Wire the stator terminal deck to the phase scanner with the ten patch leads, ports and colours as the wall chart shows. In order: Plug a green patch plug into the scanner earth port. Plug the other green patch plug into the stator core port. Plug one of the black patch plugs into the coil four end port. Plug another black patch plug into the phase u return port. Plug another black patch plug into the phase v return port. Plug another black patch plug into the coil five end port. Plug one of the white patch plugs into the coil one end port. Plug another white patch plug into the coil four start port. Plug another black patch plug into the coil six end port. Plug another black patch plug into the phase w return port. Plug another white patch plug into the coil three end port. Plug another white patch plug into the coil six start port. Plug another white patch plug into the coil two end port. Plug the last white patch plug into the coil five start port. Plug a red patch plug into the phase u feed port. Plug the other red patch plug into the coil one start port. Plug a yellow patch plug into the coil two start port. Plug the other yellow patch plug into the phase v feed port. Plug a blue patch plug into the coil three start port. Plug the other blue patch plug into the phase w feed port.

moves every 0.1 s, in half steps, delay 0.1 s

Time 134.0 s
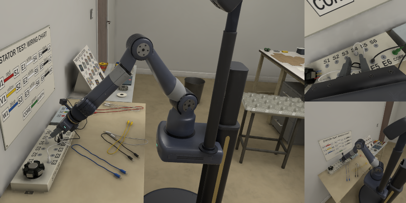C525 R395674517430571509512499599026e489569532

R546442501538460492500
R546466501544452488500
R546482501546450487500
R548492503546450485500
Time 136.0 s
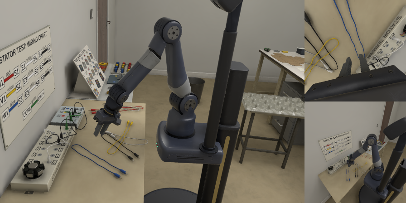C525 R448672518462593503440478423026e517551540

R548532501518442480500
R546534501514452482500
R540534502510464484500
R532530502506478488500
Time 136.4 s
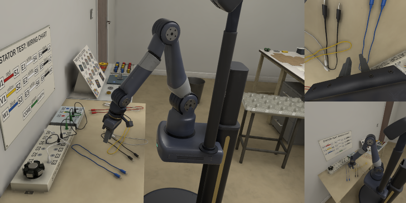C525 R456678518473596503470494405026e515552539

R524520502504490492500
R514512502
R506506502500500498500
R502502500
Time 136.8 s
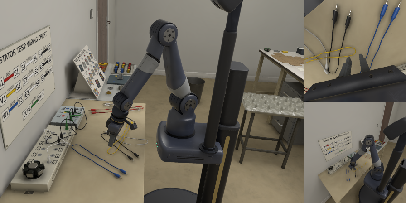C525 R462683518479598504480500402026e512554537

hold
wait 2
R500508502500500500493
R498518502
R496530502
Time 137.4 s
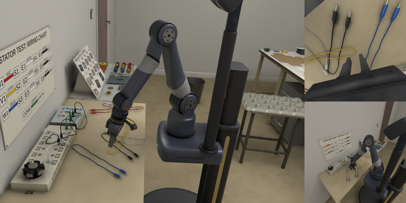C525 R462684518480598504480500402025e511554536

R496538502
R496542502
R496540502
R498530500
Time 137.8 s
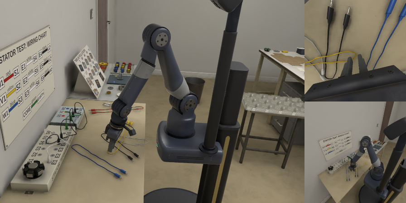C525 R461692518480598504480500402019e504558533

R500520500
hold
hold
R502500502500500500481
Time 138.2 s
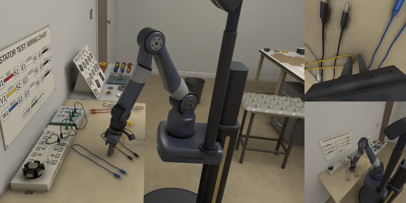C525 R460697518480598504480500402019e500561531

hold
hold
R500502504
hold
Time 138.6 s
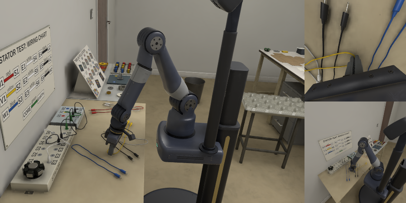C525 R461697518480598504480500402002e500561531

hold
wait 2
R500486508
R500468516
R500448524
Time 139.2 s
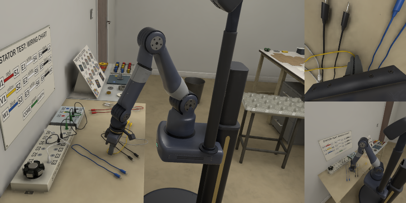C525 R461697518480598504480500402002e501561531

R500432532
R500418544500502500500
R499408556500508500500
R497408566500514498500
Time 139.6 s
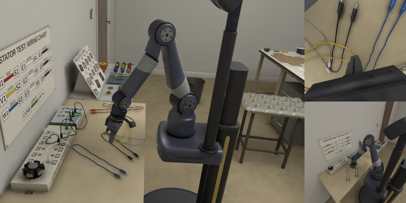C525 R460684524480598504480500402002e513553541

R493412574500520498500
R489420584500526498500
R487428592502530498500
R487442600502530498500
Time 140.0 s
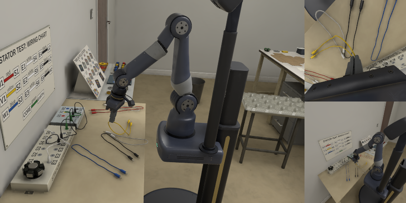C525 R459662541481598505466499406002e530547551

R483452606502530498500
R481464610502532500500
R479478614502532500500
R479494618502530500500
